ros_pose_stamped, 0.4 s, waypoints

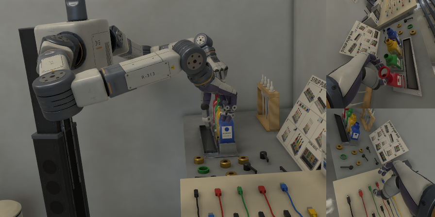R 560 -280 271, 0 1 -100, 61 79 1, 53, tips 15 13 124, 24 81 126, 7 81 125, -10 40 66, -21 39 59. L 488 406 218, 0 0 -100, -65 76 0, 34, tips 15 -21 124, 24 -71 125, 7 -68 125, -10 -42 56, -22 -41 51. Base. Camera 667 -1284 587, -24 94 -26, 97 23 -9
right_pose: {position: {x: 0.5598, y: -0.2799, z: 0.2710}, orientation: {x: -0.324, y: -0.946, z: -0.003, w: 0.000}}
right_gripper: {position: 0.0532}
right_thumb: {thumb_x: 0.0154, thumb_y: 0.0127, thumb_z: 0.1241}
right_index: {index_x: 0.0239, index_y: 0.0808, index_z: 0.1256}
right_middle: {middle_x: 0.0066, middle_y: 0.0809, middle_z: 0.1250}
right_ring: {ring_x: -0.0095, ring_y: 0.0402, ring_z: 0.0656}
right_little: {little_x: -0.0210, little_y: 0.0390, little_z: 0.0594}
left_pose: {position: {x: 0.4879, y: 0.4060, z: 0.2182}, orientation: {x: -0.345, y: 0.938, z: -0.002, w: 0.002}}
left_gripper: {position: 0.0335}
left_thumb: {thumb_x: 0.0148, thumb_y: -0.0211, thumb_z: 0.1240}
left_index: {index_x: 0.0243, index_y: -0.0710, index_z: 0.1253}
left_middle: {middle_x: 0.0066, middle_y: -0.0683, middle_z: 0.1249}
left_ring: {ring_x: -0.0105, ring_y: -0.0425, ring_z: 0.0558}
left_little: {little_x: -0.0219, little_y: -0.0415, little_z: 0.0506}
base: {forward: 0.0000, left: 0.0000, turn_left: 0.000}

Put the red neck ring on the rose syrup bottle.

right_pose: {position: {x: 0.5599, y: -0.2801, z: 0.2708}, orientation: {x: -0.323, y: -0.946, z: -0.003, w: 0.000}}
right_thumb: {thumb_x: 0.0155, thumb_y: 0.0128, thumb_z: 0.1241}
right_index: {index_x: 0.0238, index_y: 0.0808, index_z: 0.1247}
right_middle: {middle_x: 0.0066, middle_y: 0.0810, middle_z: 0.1249}
right_ring: {ring_x: -0.0096, ring_y: 0.0404, ring_z: 0.0649}
right_little: {little_x: -0.0208, little_y: 0.0390, little_z: 0.0595}
left_pose: {position: {x: 0.4930, y: 0.4207, z: 0.2125}, orientation: {x: -0.352, y: 0.936, z: 0.001, w: 0.003}}
left_gripper: {position: 0.0185}
left_thumb: {thumb_x: 0.0158, thumb_y: -0.0353, thumb_z: 0.1212}
left_index: {index_x: 0.0229, index_y: -0.0619, index_z: 0.1233}
left_middle: {middle_x: 0.0065, middle_y: -0.0640, middle_z: 0.1236}
left_ring: {ring_x: -0.0107, ring_y: -0.0427, ring_z: 0.0555}
left_little: {little_x: -0.0215, little_y: -0.0415, little_z: 0.0507}
